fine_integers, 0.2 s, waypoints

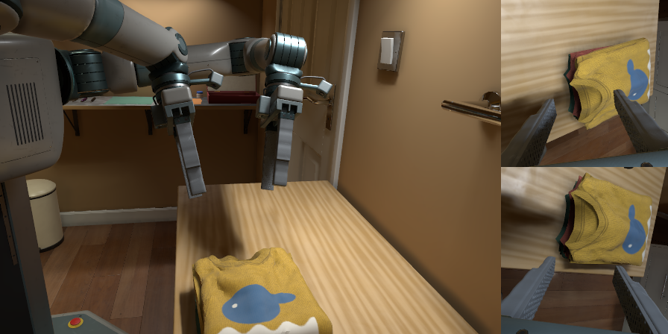R 547 86 959, 44 -22 -87, 60 -65 47, 76. L 646 194 960, 18 -46 -87, 59 -65 47, 76. Base. Camera 919 -379 1215, -46 82 -34, 86 50 3
54737,8641,95854,25083,10367,4638,7647,64576,19412,95994,24710,8918,167,7639,0,0,0

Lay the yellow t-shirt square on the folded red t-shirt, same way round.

49060,5721,98135,25657,12234,4403,10743,58409,23823,98221,25089,10949,-190,10735,33,30,-6
